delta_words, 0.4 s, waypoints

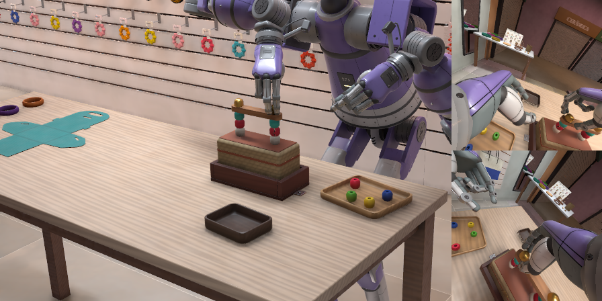R 84 532 1631, 1 100 1, -20 1 -98, 29, tips 15 25 124, 24 69 126, 6 69 126, -10 40 66. L 219 510 1557, -78 57 25, 30 0 95, 22, tips 15 -21 125, 15 -73 125, 6 -44 74, -10 -40 66. Base. Camera 736, -2 36 93, 100 5 0

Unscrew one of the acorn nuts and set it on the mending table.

R right 1 up 1 near 2 cw 51 close 10t500506500i500494500m500492500r500500499 L right 0 open 1t500500500i500500500m500500499r500500500 B500500500
